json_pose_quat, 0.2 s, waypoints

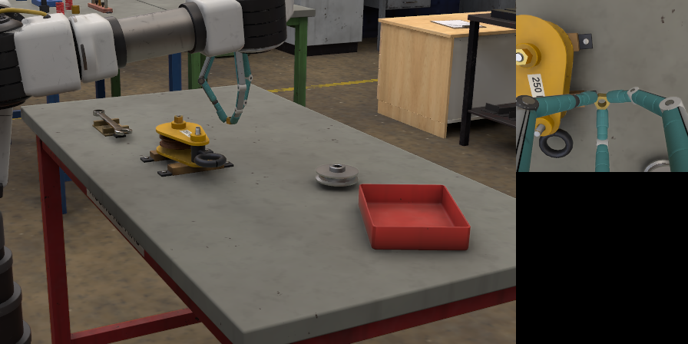R 512 181 92, 0 -1 -100, 90 -43 0, 12, tips 0 -13 199, 11 6 199, -10 7 199. Base. Camera 35 -1388 516, 31 90 -31, 95 -32 1
{"arm": {"position": [0.512, 0.181, 0.092], "rotation": [0.001, 0.845, 0.534, -0.003], "gripper": 0.012, "thumb": [0.000, -0.013, 0.199], "index": [0.011, 0.006, 0.199], "middle": [-0.010, 0.007, 0.199]}, "base": [0.000, 0.000, 0.000]}

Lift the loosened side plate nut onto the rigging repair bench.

{"arm": {"position": [0.531, 0.192, 0.072], "rotation": [0.000, 0.947, 0.322, 0.001], "gripper": 0.000, "thumb": [0.001, -0.004, 0.196], "index": [-0.006, -0.001, 0.193], "middle": [0.003, 0.000, 0.194]}}
